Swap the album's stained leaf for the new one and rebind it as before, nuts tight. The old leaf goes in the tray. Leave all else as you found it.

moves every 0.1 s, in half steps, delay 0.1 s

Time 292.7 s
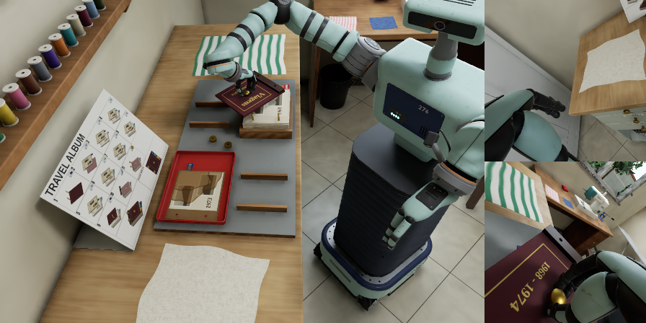C549 R490686494502600504582496558016t512524605i520552606m505553605e523631526 L567649333500600500583500556081t513510603i518411604m503410605e652634327

R514496505500536500500
R512496504500536500500
R512496504500536500500
R514496505500536500500
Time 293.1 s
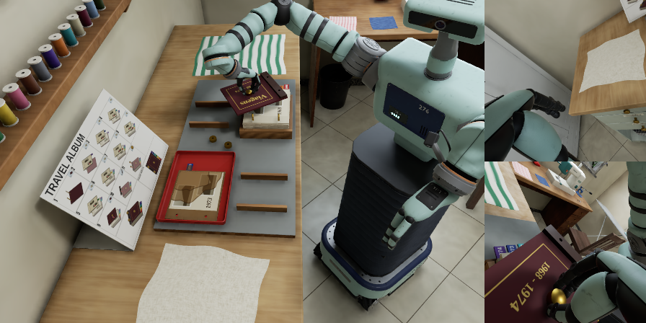C549 R492686495502600503594497533016t512524605i520552606m505553605e524634530 L567649333500600500583500556081t513510603i518411604m503410605e652634327

R514496508500536500500
R514496505500534500500
R514496505500534500500
R514496505498536499500
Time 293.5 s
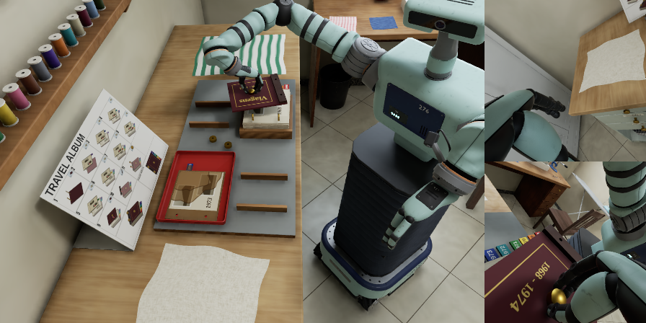C549 R494686496503600503600497509016t512524605i520552606m505553605e525637534 L567649333500600500583500556081t513510603i518411604m503410605e652634327

R512496504498536499500
R512496504500536500500
R512496504500536500500
R513496502500536500500
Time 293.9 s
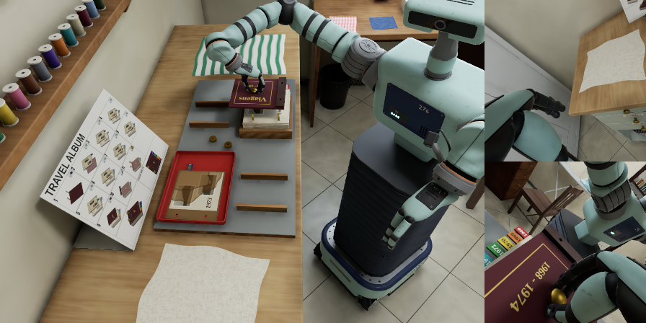C549 R497686496503600501598497481016t512524605i520552606m505553605e529639540 L567649333500600500583500556081t513510603i518411604m503410605e652634327

R513496502500536500500
R512494504500536500500
R510494503498536499500
R510496503498534499500
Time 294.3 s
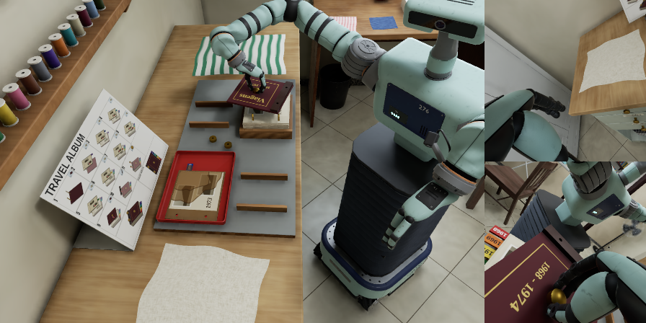C549 R499686497504600500587497452016t512524605i520552606m505553605e535639547 L567649333500600500583500556081t513510603i518411604m503410605e652634327

R512496504500534500500
R513496502500536500500
R512496504499536502500
R512494504499536502500
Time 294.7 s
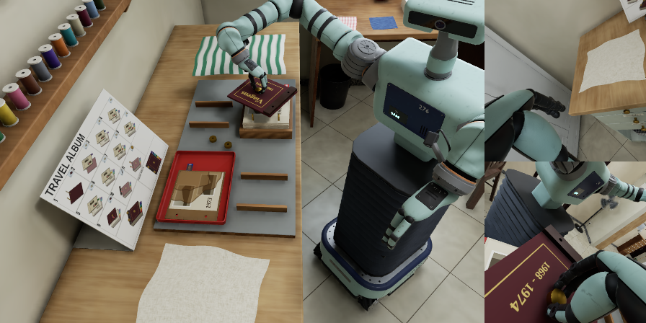C549 R501687497503600500573497432016t512524605i520552606m505553605e539639551 L567649333500600500583500556081t513510603i518411604m503410605e652634327

R510494503500536500500
R510496503498536499500
R513496502498536499500
R513496502500536500500
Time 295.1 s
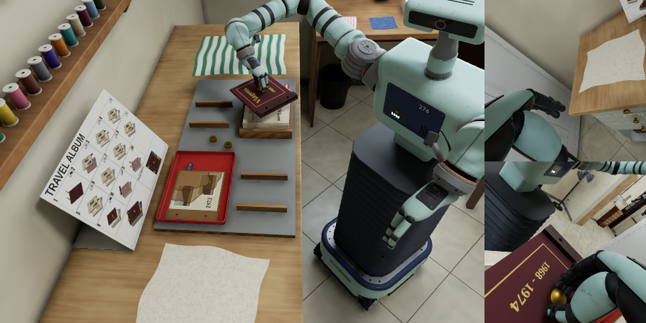C549 R503687498503600498552497414016t512524605i520552606m505553605e546639556 L567649333500600500583500556081t513510603i518411604m503410605e652634327

R510496503500534500500
R510496503499534502500
R512494504499536502500
R512494504500536500500e534508517
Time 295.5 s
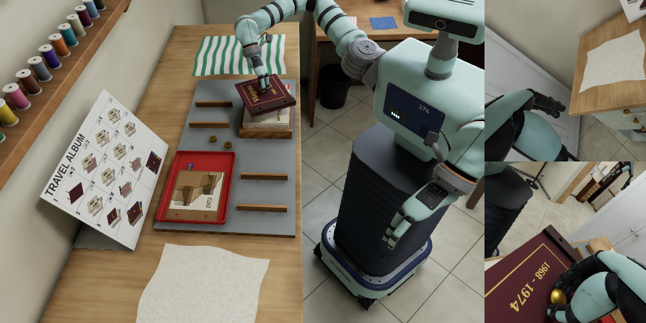C549 R505687499502600498523498403016t512524605i520552606m505553605e557639561 L567649333500600500583500556081t513510603i518411604m503410605e652634327

R512496501500534500500
R512496501499532502500
R510498503497528500500
R510502503498520499500
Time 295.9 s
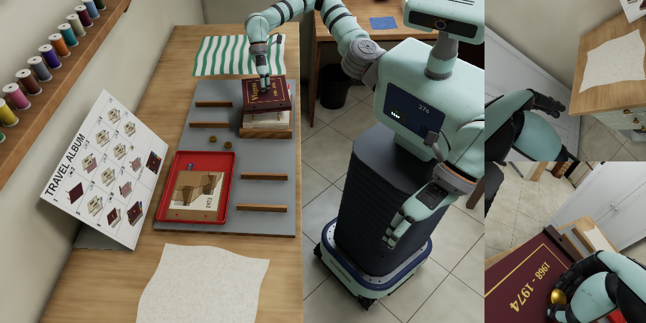C549 R506687499501600498500498400016t512524605i520552606m505553605e562640563 L567649333500600500583500556081t513510603i518411604m503410605e652634327

R510506500500514500500
R508506499500510500500
R508504499500506500500
R507500500
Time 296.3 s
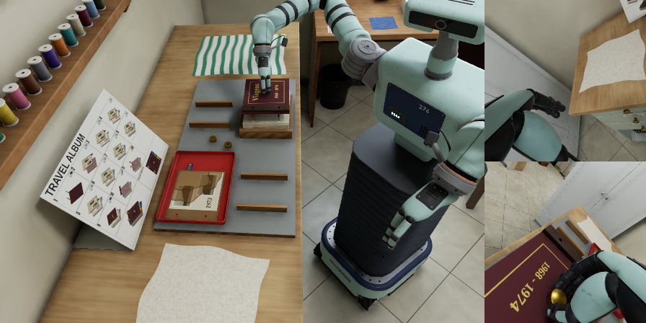C549 R508689499501600497490498401016t512524605i520552606m505553605e567640565 L567649333500600500583500556081t513510603i518411604m503410605e652634327

hold
hold
hold
R502496501497502500500
R502498501497504500500
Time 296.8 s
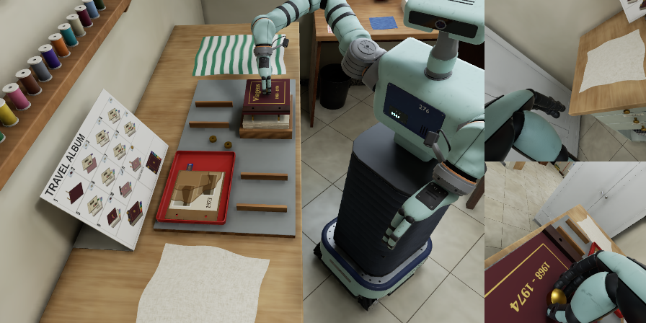C549 R508689499501600497489497401016t512524605i520552606m505553605e567640565 L567649333500600500583500556081t513510603i518411604m503410605e652634327

R502496501499504502500
hold
R503496500
hold
hold
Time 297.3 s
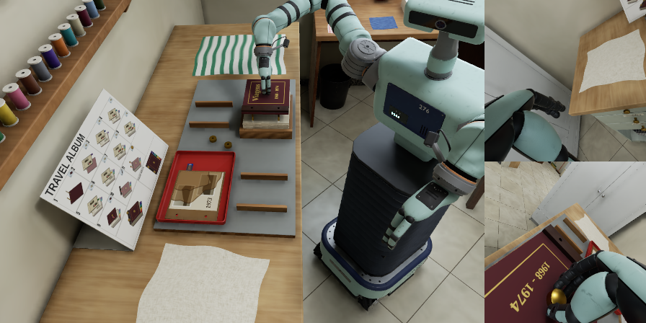C549 R508690499501600496487496401016t512524605i520552606m505553605e568640565 L567649333500600500583500556081t513510603i518411604m503410605e652634327

hold
R503502500
R506510499
R506512499
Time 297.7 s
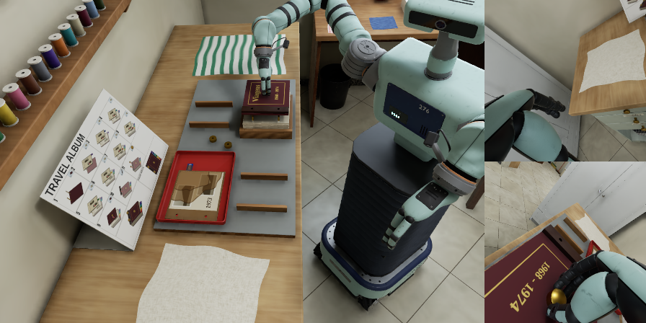C549 R508691499501600496487496401016t512524605i520552606m505553605e568640565 L567649333500600500583500556081t513510603i518411604m503410605e652634327

R503512500
R502510501
R503508500
R503502500
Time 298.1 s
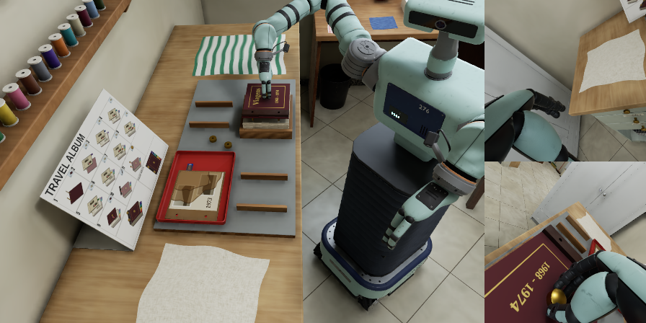C549 R508694499501600496487496401016t512524605i520552606m505553605e567640565 L567649333500600500583500556081t513510603i518411604m503410605e652634327

hold
hold
R502500501
R502504501
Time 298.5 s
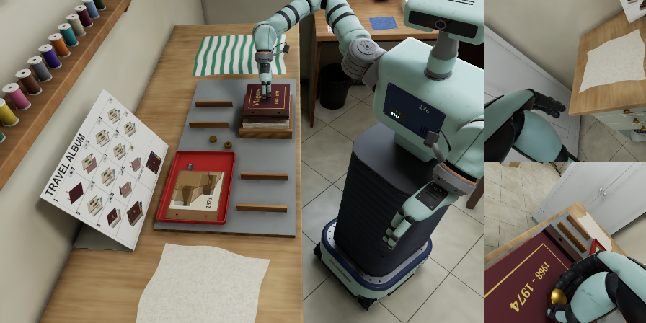C549 R508695499501600496487496401016t512524605i520552606m505553605e567640565 L567649333500600500583500556081t513510603i518411604m503410605e652634327

R502504501t501520493m500490495
R503506500
R503506500
R503506500e496506499
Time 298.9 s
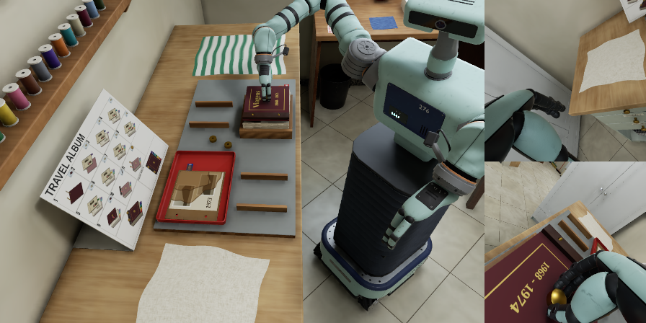C549 R508697499501600496487496401016t512524605i520552605m505553605e567640565 L567649333500600500583500556081t513510603i518411604m503410605e652634327

R502506501e494510501
R502506501e496504499
hold
hold
